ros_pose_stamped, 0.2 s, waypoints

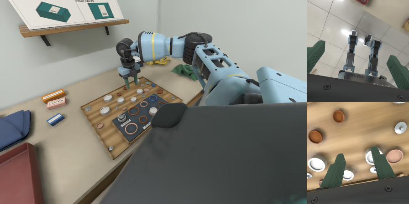R 551 -446 68, 0 1 -100, -29 -96 -1, 46. L 345 122 320, 0 0 -100, 0 -100 0, 110. Base. Head -60 45. Camera 179 -70 437, 36 -61 -71, -86 -51 0
right_pose: {position: {x: 0.5506, y: -0.4459, z: 0.0684}, orientation: {x: -0.989, y: 0.146, z: -0.002, w: 0.005}}
right_gripper: {position: 0.0463}
left_pose: {position: {x: 0.3446, y: 0.1224, z: 0.3200}, orientation: {x: 1.000, y: 0.000, z: 0.000, w: 0.000}}
left_gripper: {position: 0.1100}
base: {forward: 0.0000, left: 0.0000, turn_left: 0.000}
head: {pan: -1.039, tilt: 0.790}

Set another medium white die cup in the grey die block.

right_pose: {position: {x: 0.5478, y: -0.4469, z: 0.0684}, orientation: {x: -0.989, y: 0.146, z: -0.002, w: 0.005}}
base: {forward: 0.0000, left: -0.0001, turn_left: 0.000}
head: {pan: -1.039, tilt: 0.788}
